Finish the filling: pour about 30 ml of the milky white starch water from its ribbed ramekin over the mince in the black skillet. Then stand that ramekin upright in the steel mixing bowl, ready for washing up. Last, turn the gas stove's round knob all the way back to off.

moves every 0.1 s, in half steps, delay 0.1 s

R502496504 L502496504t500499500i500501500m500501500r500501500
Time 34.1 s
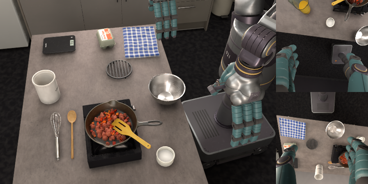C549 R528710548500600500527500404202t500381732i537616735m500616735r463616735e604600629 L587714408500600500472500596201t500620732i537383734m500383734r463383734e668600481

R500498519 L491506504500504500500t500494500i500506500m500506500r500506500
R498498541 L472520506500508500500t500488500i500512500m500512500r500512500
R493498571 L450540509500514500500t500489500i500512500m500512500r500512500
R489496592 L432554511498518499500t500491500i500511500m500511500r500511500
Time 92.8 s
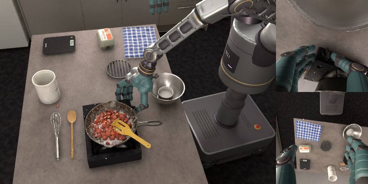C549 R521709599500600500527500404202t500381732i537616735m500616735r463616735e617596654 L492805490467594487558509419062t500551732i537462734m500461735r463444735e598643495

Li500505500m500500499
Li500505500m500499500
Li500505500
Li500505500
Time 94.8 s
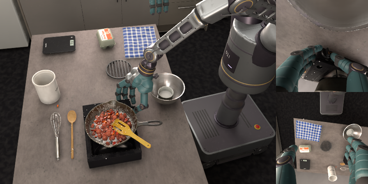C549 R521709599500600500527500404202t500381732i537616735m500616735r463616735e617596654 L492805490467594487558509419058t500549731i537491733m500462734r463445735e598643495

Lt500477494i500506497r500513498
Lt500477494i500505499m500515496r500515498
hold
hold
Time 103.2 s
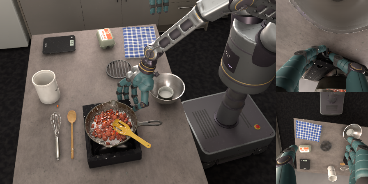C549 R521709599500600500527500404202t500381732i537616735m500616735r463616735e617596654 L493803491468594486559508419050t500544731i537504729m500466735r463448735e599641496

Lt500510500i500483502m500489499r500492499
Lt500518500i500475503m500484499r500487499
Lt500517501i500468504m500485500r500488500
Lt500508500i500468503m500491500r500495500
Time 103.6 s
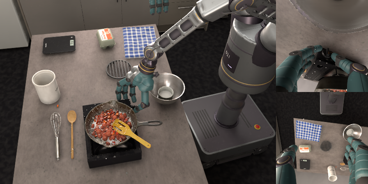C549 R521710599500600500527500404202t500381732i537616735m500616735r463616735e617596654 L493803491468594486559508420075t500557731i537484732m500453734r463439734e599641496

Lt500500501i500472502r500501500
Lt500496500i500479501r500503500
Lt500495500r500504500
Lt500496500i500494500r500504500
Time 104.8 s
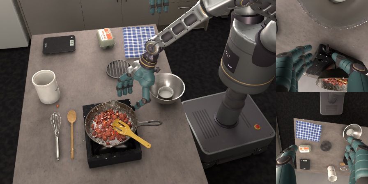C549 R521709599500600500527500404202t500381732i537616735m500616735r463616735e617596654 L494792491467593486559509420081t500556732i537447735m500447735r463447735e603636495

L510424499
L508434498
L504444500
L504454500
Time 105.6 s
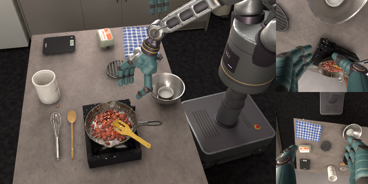C549 R521709599500600500527500404202t500381732i537616735m500616735r463616735e617596654 L495773492468594486559508420081t500556732i537447735m500447735r463447735e614625492

hold
hold
hold
hold
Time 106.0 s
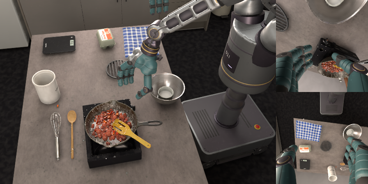C549 R521709599500600500527500404202t500381732i537616735m500616735r463616735e617596654 L495773492468594486559508420081t500556732i537447735m500447735r463447735e613626492

L503496502
hold
L502496501
hold
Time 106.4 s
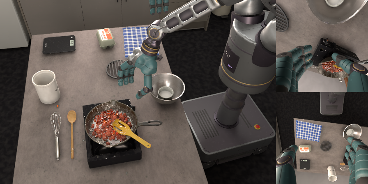C549 R521709599500600500527500404202t500381732i537616735m500616735r463616735e617596654 L495773492468594486559508420081t500556732i537447735m500447735r463447735e613626492

hold
hold
hold
hold
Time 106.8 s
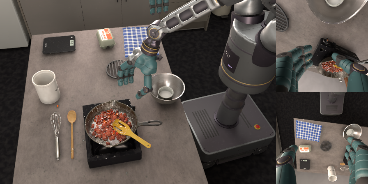C549 R521709599500600500527500404202t500381732i537616735m500616735r463616735e617596654 L495773492468594486559508420081t500556732i537447735m500447735r463447735e613626492

hold
hold
hold
hold
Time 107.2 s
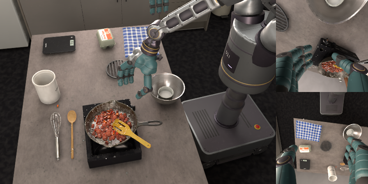C549 R521709599500600500527500404202t500381732i537616735m500616735r463616735e617596654 L495773492468594486559508420081t500556732i537447735m500447735r463447735e613626492

hold
hold
hold
hold
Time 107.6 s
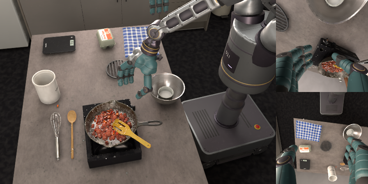C549 R521709599500600500527500404202t500381732i537616735m500616735r463616735e617596654 L495773492468594486559508420081t500556732i537447735m500447735r463447735e613626492

hold
hold
hold
hold
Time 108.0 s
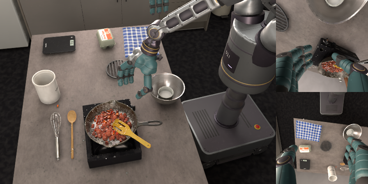C549 R521709599500600500527500404202t500381732i537616735m500616735r463616735e617596654 L495773492468594486559508420081t500556732i537447735m500447735r463447735e613626492

hold
hold
hold
hold
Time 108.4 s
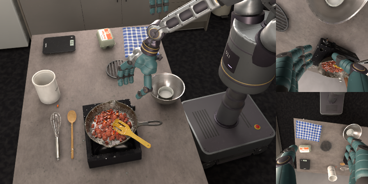C549 R521709599500600500527500404202t500381732i537616735m500616735r463616735e617596654 L495773492468594486559508420081t500556732i537447735m500447735r463447735e613626492

hold
hold
hold
hold
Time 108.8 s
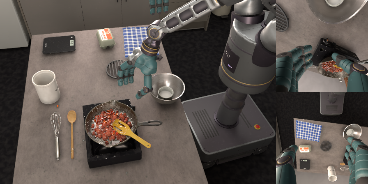C549 R521709599500600500527500404202t500381732i537616735m500616735r463616735e617596654 L495773492468594486559508420081t500556732i537447735m500447735r463447735e613626492

hold
hold
hold
hold
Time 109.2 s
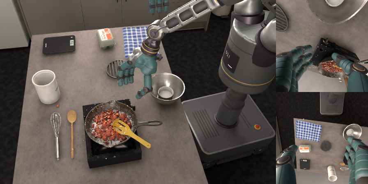C549 R521709599500600500527500404202t500381732i537616735m500616735r463616735e617596654 L495773492468594486559508420081t500556732i537447735m500447735r463447735e613626492

hold
hold
hold
hold
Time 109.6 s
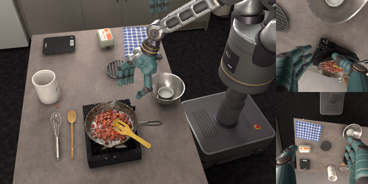C549 R521709599500600500527500404202t500381732i537616735m500616735r463616735e617596654 L495773492468594486559508420081t500556732i537447735m500447735r463447735e613626492

hold
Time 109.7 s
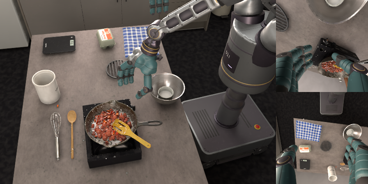C549 R521709599500600500527500404202t500381732i537616735m500616735r463616735e617596654 L495773492468594486559508420081t500556732i537447735m500447735r463447735e613626492

hold
hold
hold
hold
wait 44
done
